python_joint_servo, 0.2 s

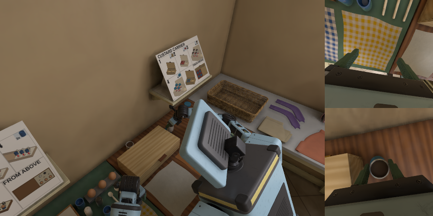R joints 101 38 -60 88 -126 83 -142, 681 -250 77, 49 2 -87, 5 -100 1, 52. L joints 95 67 -41 125 95 -115 55, 401 343 148, 0 0 -100, 0 -100 0, 110. Torso joints 338. Base. Camera 15 581 1141, 51 -57 -65, -75 -67 0
right.servo_j([1.764, 0.662, -1.045, 1.530, -2.207, 1.447, -2.474])
right.gripper.move(0.052)
left.servo_j([1.660, 1.175, -0.723, 2.183, 1.667, -2.008, 0.955])
left.gripper.move(0.110)
torso.move(0.338)
base.move(0.000, 0.000, 0.000)

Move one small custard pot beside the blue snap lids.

right.servo_j([1.734, 0.722, -1.033, 1.665, -2.201, 1.487, -2.411])
right.gripper.move(0.047)
left.servo_j([1.662, 1.175, -0.722, 2.183, 1.668, -2.010, 0.956])
